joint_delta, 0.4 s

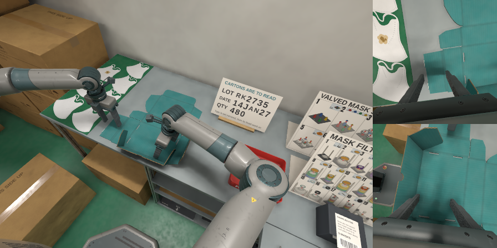R joints 88 24 -95 98 92 -71 -20, 594 -7 17, -1 24 -97, 100 5 0, 99. L joints 91 49 -94 104 91 -83 58, 597 270 37, 1 -6 -100, 5 -100 6, 70. Torso joints 653. Base. Camera 245 -236 750, 57 19 -80, 41 -91 7

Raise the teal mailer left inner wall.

R490499494495491508497501 L477492495494482518499500 T499 B500500500
